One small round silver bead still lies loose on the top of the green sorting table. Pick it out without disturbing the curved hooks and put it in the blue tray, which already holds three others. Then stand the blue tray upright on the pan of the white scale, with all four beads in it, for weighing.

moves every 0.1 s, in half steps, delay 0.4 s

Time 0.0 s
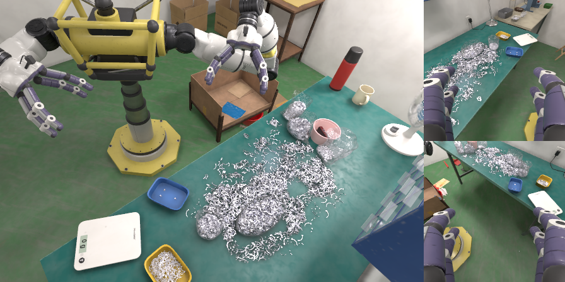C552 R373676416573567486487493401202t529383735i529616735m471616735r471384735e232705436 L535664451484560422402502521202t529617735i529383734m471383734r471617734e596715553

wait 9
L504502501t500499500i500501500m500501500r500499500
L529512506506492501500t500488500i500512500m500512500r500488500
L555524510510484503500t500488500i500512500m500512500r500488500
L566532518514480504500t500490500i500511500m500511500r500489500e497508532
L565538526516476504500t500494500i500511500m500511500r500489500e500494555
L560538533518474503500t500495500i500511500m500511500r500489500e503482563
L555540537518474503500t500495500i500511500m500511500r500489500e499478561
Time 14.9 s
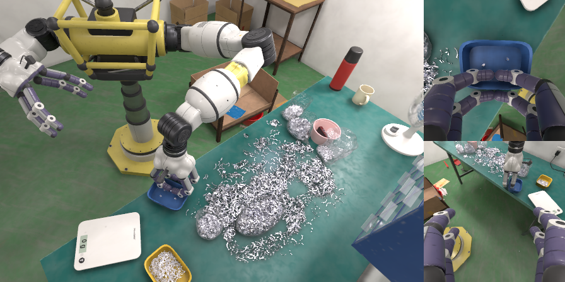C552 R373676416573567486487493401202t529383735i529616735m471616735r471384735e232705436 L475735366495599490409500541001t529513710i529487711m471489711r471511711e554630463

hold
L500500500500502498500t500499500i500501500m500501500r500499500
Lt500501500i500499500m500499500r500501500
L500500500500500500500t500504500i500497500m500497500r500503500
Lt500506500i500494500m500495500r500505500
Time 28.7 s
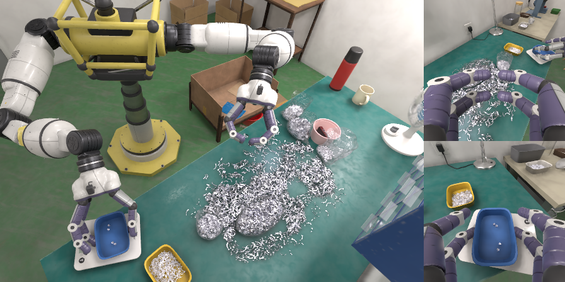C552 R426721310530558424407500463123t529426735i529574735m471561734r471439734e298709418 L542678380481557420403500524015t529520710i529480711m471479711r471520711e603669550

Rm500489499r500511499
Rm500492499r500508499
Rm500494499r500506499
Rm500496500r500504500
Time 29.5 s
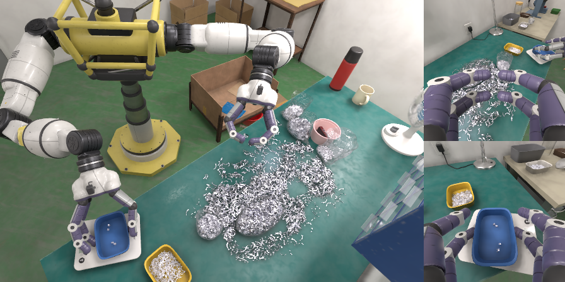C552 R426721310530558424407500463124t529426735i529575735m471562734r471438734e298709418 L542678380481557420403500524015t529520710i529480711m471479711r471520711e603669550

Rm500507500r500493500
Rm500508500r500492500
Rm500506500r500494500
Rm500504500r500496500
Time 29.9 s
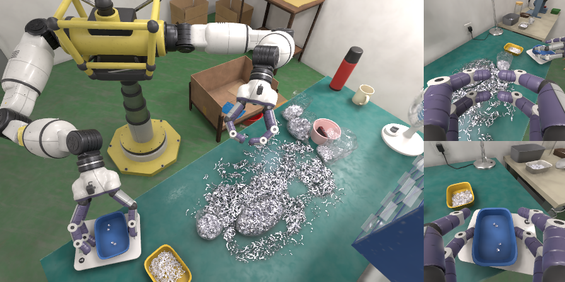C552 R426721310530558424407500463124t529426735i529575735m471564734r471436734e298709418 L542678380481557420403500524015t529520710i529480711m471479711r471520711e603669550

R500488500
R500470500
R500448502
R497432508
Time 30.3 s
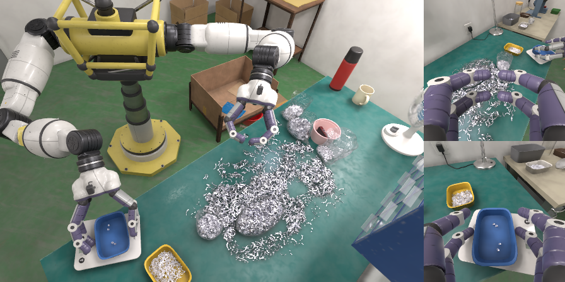C552 R426721310530558424407500463124t529426735i529575735m471573734r471427734e298709418 L542678380481557420403500524015t529520710i529480711m471479711r471520711e603669550

R491416519
R487406532e497458491
R481410548
R477418557
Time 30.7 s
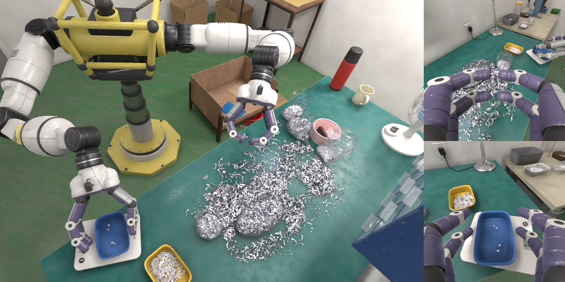C552 R426714310530558424407500463124t529425735i529575735m471574734r471426734e299703417 L542678380481557420403500524015t529520710i529480711m471479711r471520711e603669550

R478438553
R481450544
R490474525
R497492510
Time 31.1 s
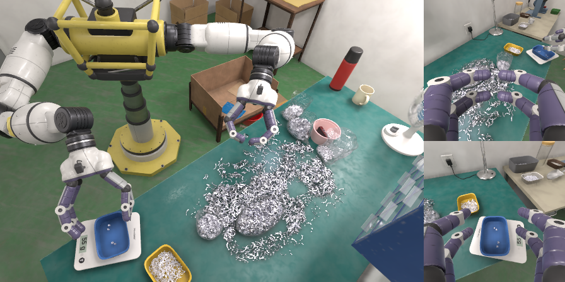C552 R424697316531557424407500463124t529425735i529575735m471574734r471426734e297697416 L542678380481557420403500524015t529520710i529480711m471479711r471520711e603669550

hold
hold
hold
hold
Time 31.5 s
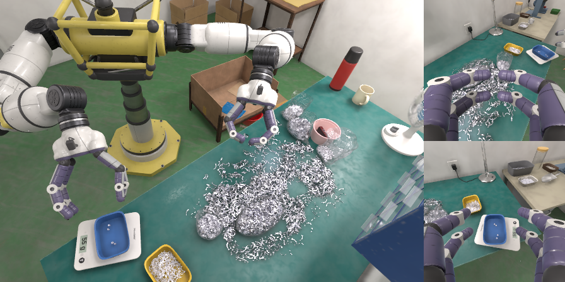C552 R420686326531557424407500463124t529425735i529575735m471574734r471426734e293692415 L542678381481557420403500524015t529520710i529480711m471479711r471520711e603669550

hold
hold
hold
hold
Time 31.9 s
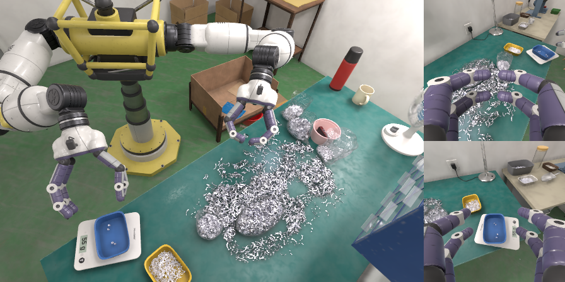C552 R420686326530558424407500463124t529425735i529575735m471574734r471426734e294692415 L542678380481557420403500524015t529520710i529480711m471479711r471520711e603669550

hold
hold
hold
hold
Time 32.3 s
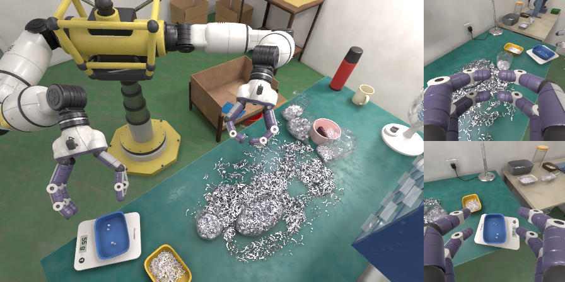C552 R420686326530558424407500463124t529425735i529575735m471574734r471426734e294692415 L542678380481557420403500524015t529520710i529480711m471479711r471520711e603669550

hold
hold
hold
hold
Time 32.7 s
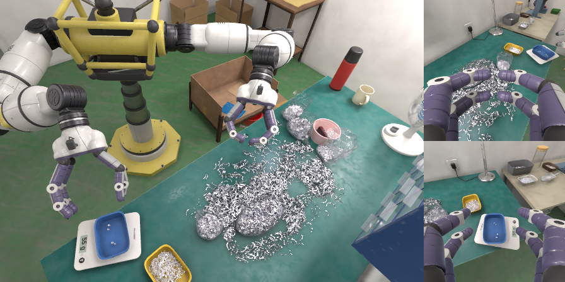C552 R420686326530558424407500463124t529425735i529575735m471574734r471426734e294692415 L542678380481557420403500524015t529520710i529480711m471479711r471520711e603669550

done
